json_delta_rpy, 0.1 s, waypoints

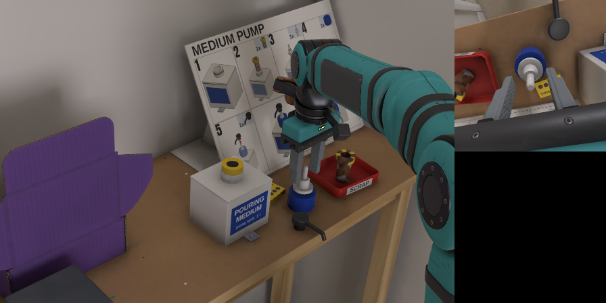R 552 -439 880, 0 0 -100, 17 99 0, 44. Camera 19 561 1639, 49 -68 -54, -79 -61 5

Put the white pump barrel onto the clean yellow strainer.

{"arm": {"position": {"x": -0.4, "y": 0.4, "z": -18.9}, "rotation": {"roll": -0.1, "pitch": -0.2, "yaw": 0.0}}}
